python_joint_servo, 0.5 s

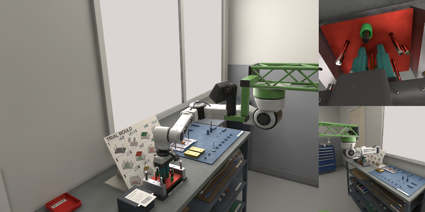R joints 4 88 -95 109 86 -86 105, 717 353 54, 0 0 -100, 0 -100 0, 20. Torso joints 381. Base. Camera 59 1229 717, 58 -77 -26, -81 -59 -6
arm.servo_j([0.070, 1.535, -1.662, 1.899, 1.505, -1.502, 1.831])
arm.gripper.move(0.020)
torso.move(0.381)
base.move(0.000, 0.000, 0.000)

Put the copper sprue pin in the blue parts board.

arm.gripper.move(0.000)
